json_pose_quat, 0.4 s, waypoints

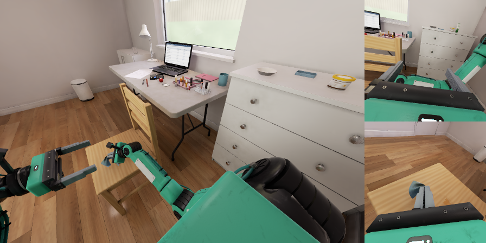R 744 -8 562, 68 54 -50, 74 -53 42, 2. L 496 23 852, -3 -100 -8, -100 3 -2, 110. Camera 120 -54 1178, 60 -50 -62, -64 -77 0
{"right": {"position": [0.744, -0.008, 0.562], "rotation": [0.041, -0.721, -0.481, -0.496], "gripper": 0.002}, "left": {"position": [0.496, 0.023, 0.852], "rotation": [0.484, 0.507, -0.531, 0.476], "gripper": 0.110}}

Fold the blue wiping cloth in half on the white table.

{"right": {"position": [0.775, -0.026, 0.512], "rotation": [0.043, -0.774, -0.405, -0.486], "gripper": 0.000}, "left": {"rotation": [0.484, 0.507, -0.532, 0.476]}}
